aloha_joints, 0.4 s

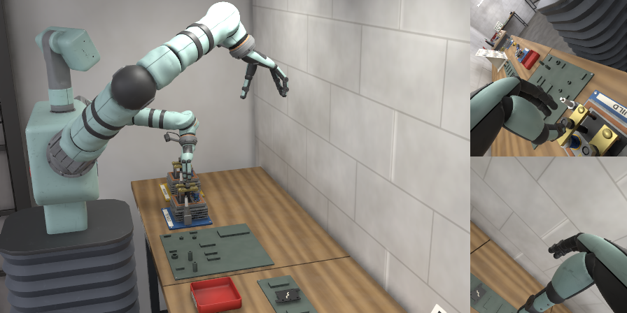R joints 130 79 -96 89 -106 95 -172, 484 -282 1465, 0 0 -100, 100 0 0, 81, tips 13 -10 103, 18 89 104, 3 90 105. L joints 29 75 -36 95 142 -89 -57, 378 344 1047, 0 -1 -100, 12 99 0, 21, tips 13 -22 104, 20 -57 106, 5 -56 105. Torso joints 406. Base. Camera 85 -1640 1756, 22 93 -30, 97 -24 -3
[0.509, 1.312, -0.635, 1.655, 2.472, -1.560, -0.990, 0.27, 0.013, -0.022, 0.104, 0.020, -0.057, 0.106, 0.005, -0.056, 0.105, 2.265, 1.376, -1.669, 1.551, -1.845, 1.652, -3.007, 1.00, 0.013, -0.010, 0.103, 0.018, 0.089, 0.104, 0.003, 0.090, 0.105, 0.406, 0.000, 0.000, 0.000]

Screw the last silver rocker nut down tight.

[0.499, 1.350, -0.618, 1.675, 2.484, -1.535, -0.957, 0.37, 0.013, -0.016, 0.105, 0.020, -0.063, 0.106, 0.005, -0.062, 0.105, 2.266, 1.377, -1.669, 1.552, -1.845, 1.652, -3.006, 1.00, 0.013, -0.010, 0.103, 0.018, 0.089, 0.104, 0.003, 0.090, 0.105, 0.406, 0.000, 0.000, 0.000]
